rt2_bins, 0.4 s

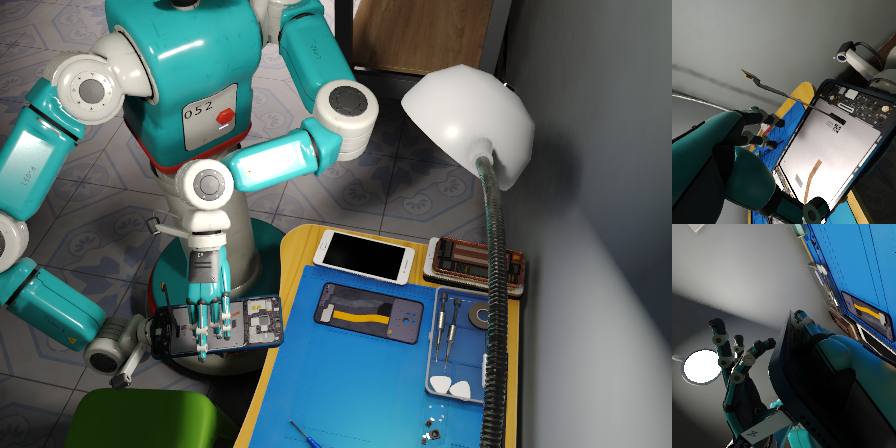R 369 -175 168, 29 37 88, 52 72 -47, 20, tips 37 69 49, 18 96 62, 3 102 67, -12 97 63, -27 82 54. L 366 -167 158, 12 -3 -99, -77 62 -11, 63, tips 10 8 76, 15 -69 81, 3 -102 67, -7 -59 82, -24 -80 57. Camera 756 -271 782, -50 39 -77, 62 79 0

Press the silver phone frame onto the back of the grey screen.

0 128 128 128 128 128 128 172 129 127 129 128 128 128 129 127 129 128 128 128 128 127 129 128 128 128 128 128 128 62 128 127 131 125 128 127 129 187 118 128 154 98 137 172 115
